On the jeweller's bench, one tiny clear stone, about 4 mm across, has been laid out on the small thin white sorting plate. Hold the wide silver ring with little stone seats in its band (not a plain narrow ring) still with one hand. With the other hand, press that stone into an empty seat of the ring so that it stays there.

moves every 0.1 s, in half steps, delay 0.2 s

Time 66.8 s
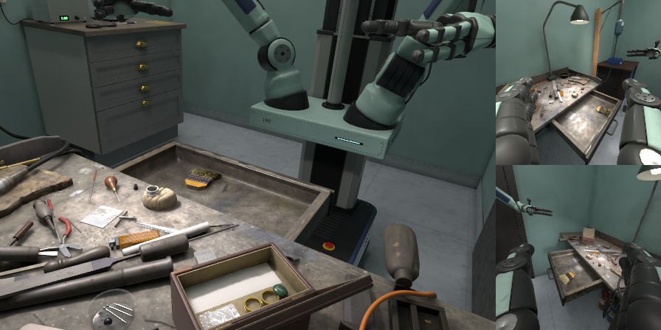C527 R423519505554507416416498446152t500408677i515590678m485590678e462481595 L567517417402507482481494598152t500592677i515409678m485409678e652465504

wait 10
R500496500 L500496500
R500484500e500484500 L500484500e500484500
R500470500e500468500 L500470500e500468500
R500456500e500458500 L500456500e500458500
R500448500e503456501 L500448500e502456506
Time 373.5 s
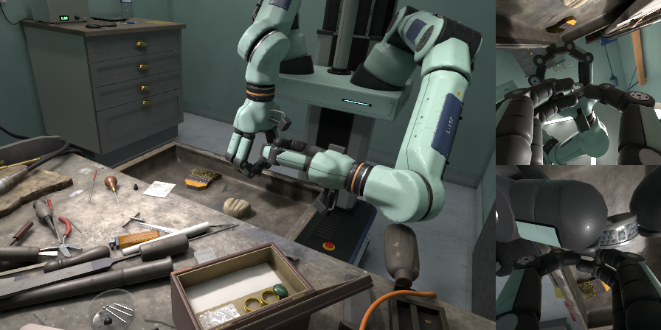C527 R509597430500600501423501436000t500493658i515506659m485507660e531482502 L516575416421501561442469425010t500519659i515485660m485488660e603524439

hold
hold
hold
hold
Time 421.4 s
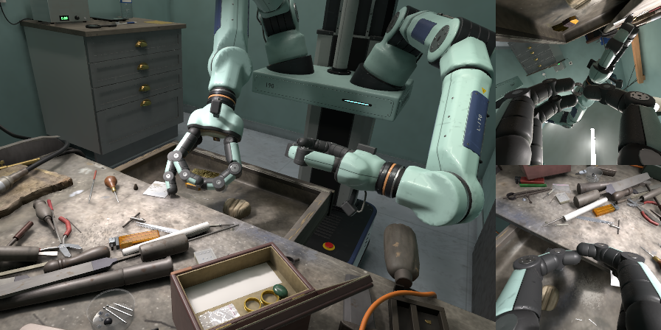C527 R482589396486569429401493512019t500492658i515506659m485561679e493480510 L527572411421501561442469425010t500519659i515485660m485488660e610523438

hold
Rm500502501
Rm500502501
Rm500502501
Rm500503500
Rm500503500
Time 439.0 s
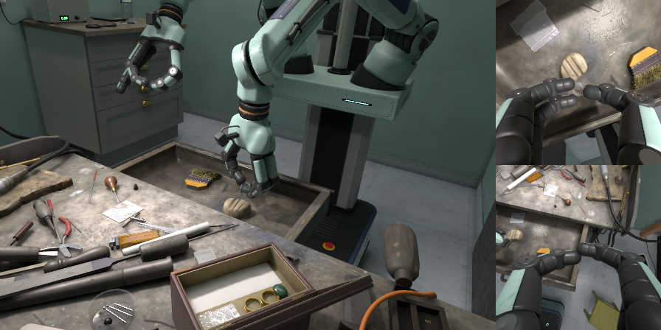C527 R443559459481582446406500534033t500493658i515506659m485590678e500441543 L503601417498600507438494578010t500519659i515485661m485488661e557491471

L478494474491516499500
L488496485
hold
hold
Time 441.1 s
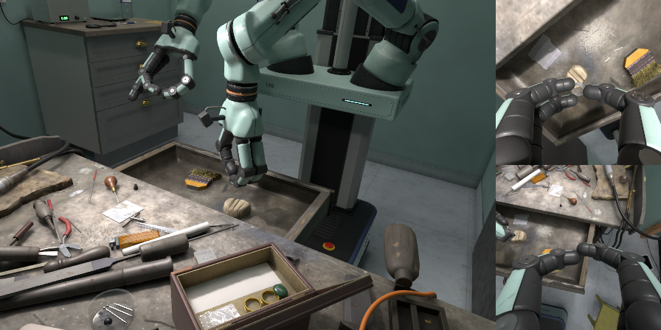C527 R453565458477578442407500537033t500493658i515506659m485590678e484443554 L499590415499600500449500586010t500519659i515485661m485488661e557486475

R562532494489504504500 L511450528
R563532491489504504500 L512456526
R563534491489504504500 L510466520
R560536490489504504500 L507480512m500503499
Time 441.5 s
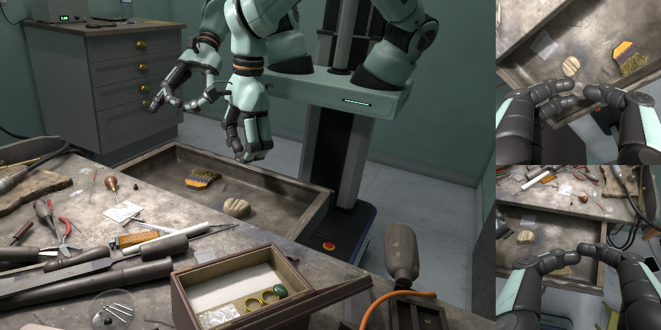C527 R468573456472572436408500540033t500493658i515506659m485590678e478448550 L502579422499600500449500586010t500519659i515485661m485488661e559475479

R558534485489504504500 L502492506
R558532478491504505500
R555530469493504505500
R550530462493504503500
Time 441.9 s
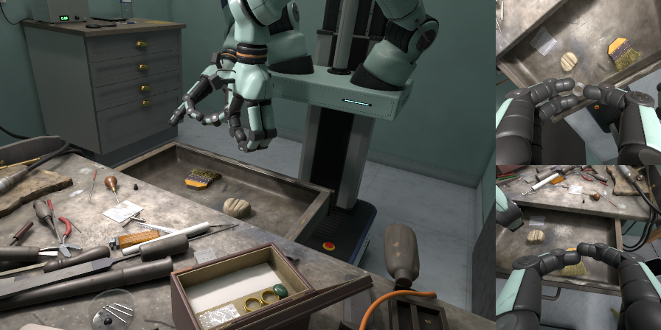C527 R479579453468567433410500543033t500493658i515506659m485590678e479455538 L503577423499600500449500586010t500519659i515485661m485488661e560472481

R547528459493504503500
R547528459493504505500
R548526457493506505500
R548528457493506505500
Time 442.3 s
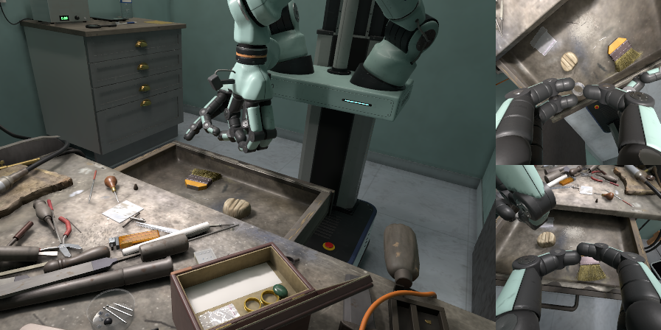C527 R490586444464562431411500546033t500493658i515506659m485590678e486463525 L503577423500600500449500586010t500519659i515485661m485488661e560472481

R548528457493504503500
R543528456493504503500
R535528451494504502500
R524530444495502504500
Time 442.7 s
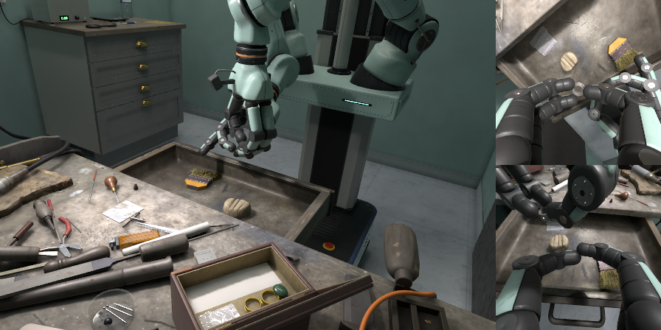C527 R499591435461558429413500549033t500493658i515506659m485590678e495472514 L503577423500600500449500586010t500519659i515485661m485488661e560472481

R508528441
R497526448
R495518459
R495512476
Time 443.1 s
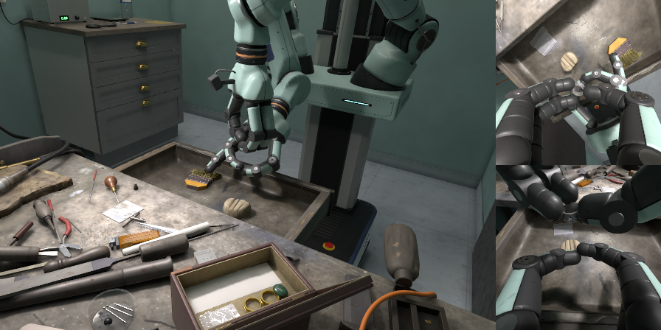C527 R501598422459556428413500550033t500493658i515506659m485590678e500482507 L503577423500600500449500586010t500519659i515485661m485488661e560472481

R496504491
R499500498
hold
R500500500
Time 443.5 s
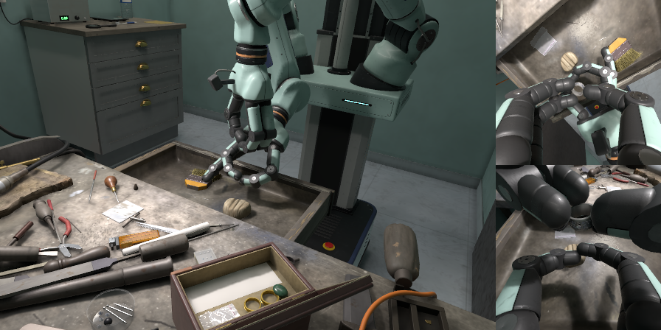C527 R501599420459556428413500549033t500493658i515506659m485590678e500484506 L503577423500600500449500586010t500519659i515485661m485488661e560472481

hold
R497500497498502501500
R495500493494504502500
R494502489493504505500
R491502488491504505500
R489502489489504506500
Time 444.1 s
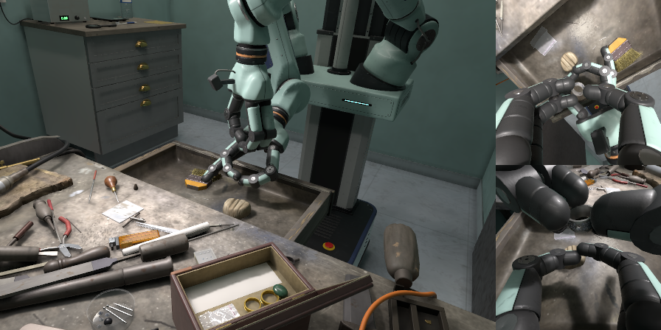C527 R500599419457553427414500551033t500493658i515506659m485590678e501486505 L503577423500600500449500586010t500519659i515485661m485488661e560472481

R489500489489504506500
R491502486489504506500
R491502486490506508500
R491502486492506507500
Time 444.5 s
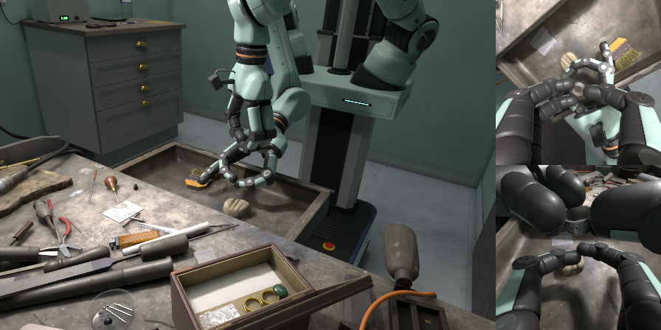C527 R497599416452546425416500554033t500493658i515506659m485590678e503490502 L503577423500600500449500586010t500519659i515485661m485488661e560472481

R491500486491504505500
R490502491491504505500
R493502494
R497500497496502501500
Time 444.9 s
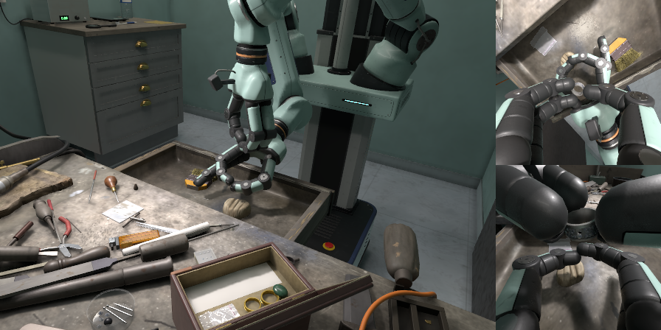C527 R496599413448540424417500556033t500493658i515506659m485590678e505495500 L503577423500600500449500586010t500519659i515485661m485488661e560472481

R500500500498500501500
hold
R500500500
hold
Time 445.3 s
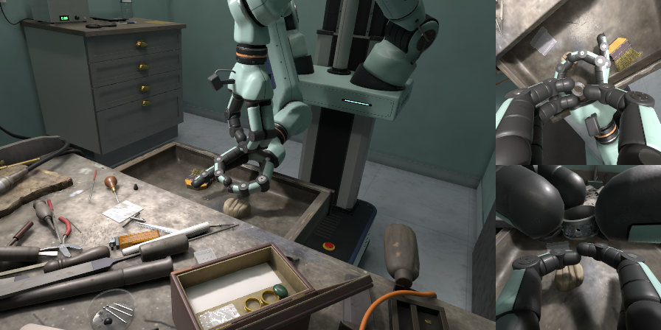C527 R495599413447538424418500557033t500493658i515506659m485590678e505495500 L503577423500600500449500586010t500519659i515485661m485488661e560472481

R503498507502500499500
R508494521505498496500
R511486536509496495500
R510480550512496493500
R502478557514494491500
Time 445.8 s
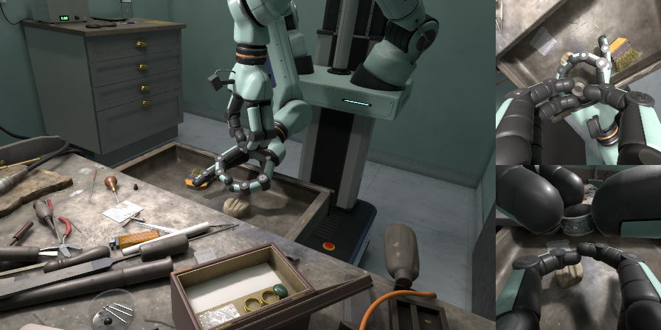C527 R496599416449540424417500556033t500493658i515506659m485590678e504491502 L503577423500600500449499586010t500519659i515485661m485488661e560472481

R484474561512494491500
R467470561512494491500
R459468560512492493500
R452466561512492493500
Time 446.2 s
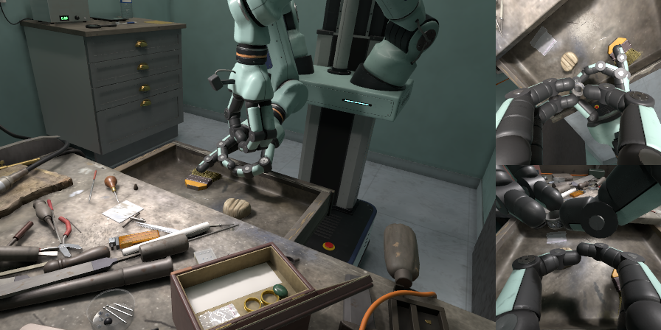C527 R495594428454550426415500553033t500493658i515506659m485590678e497478510 L503577423500600500449500586010t500519659i515485661m485488661e560472481

R450466561512492493500
R455470555512492493500 L500498500502498499500
R465476543511494494500 L503498501507492502500
R474482529507494497500 L504500500513484501500
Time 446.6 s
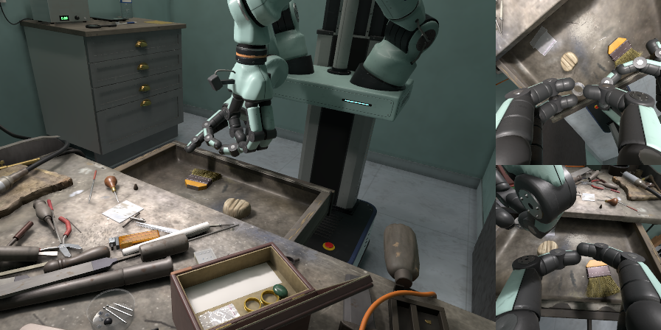C527 R485587441461558428412500548033t500493658i515506659m485590678e486466523 L503577423500600500449499586010t500519659i515485661m485488661e560473480

R482488515508492499500 L507500502518480502500
R486490509511488500500 L507500502520476503500
R487488511513486501500 L509498501521476505500
R485486512515484501500 L509498501523476504500
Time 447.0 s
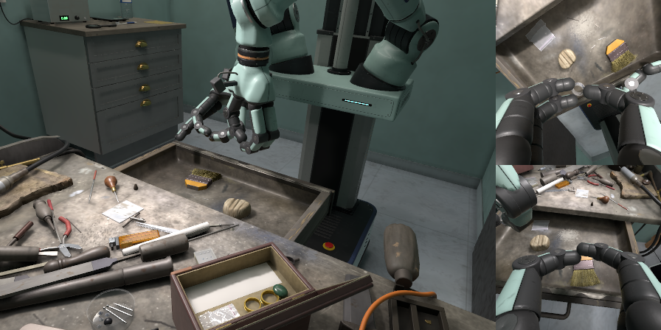C527 R480584447467564431409498541033t500493658i515506659m485590678e482460531 L504577423497599512437489577010t500519659i515485661m485488661e562476476

R483486513515482501500 L509500501523476504500
R481486513515482501500 L509502501523476504500i500507496
R483486513515482501500 L511500500521476505500
R485486512516484503500 L511498500522478507500
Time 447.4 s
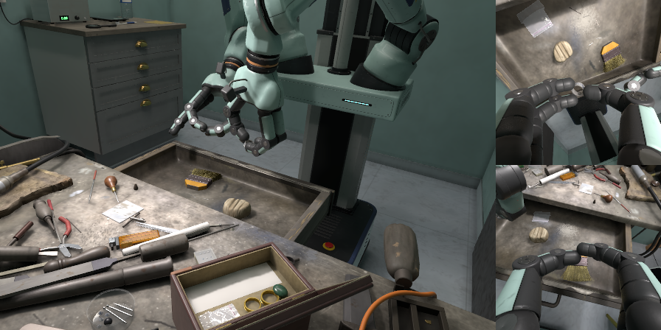C527 R477581449474570434405494531033t500493658i515506659m485590678e481455538 L505577424492596525426477564010t500519659i515485661m485488661e565480470

R485486512518484502500 L511500500522478507500
R485486512517482500500 L513502500522476507500
R485488510515482501500 L511500502524476506500
R486490509515484501500 L511498502524478506500
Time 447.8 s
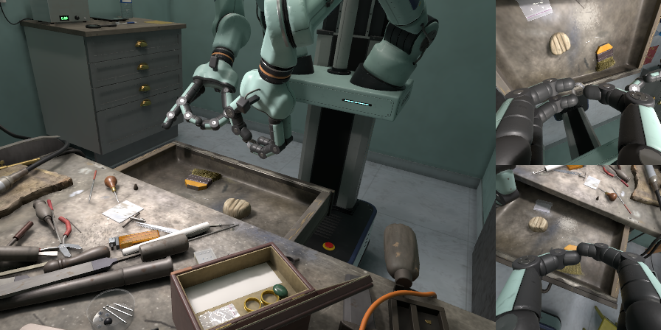C527 R474579452481577440402490517033t500493658i515506659m485590678e484449542 L507577424482591538418465546010t500519659i515485661m485488661e570483464

R493492505516484503500 L513500500522478507500
R502494499516482503500 L513502500522478507500
R507498495516482503500 L513500500522478507500
R508500493515484501500 L512500498524478506500
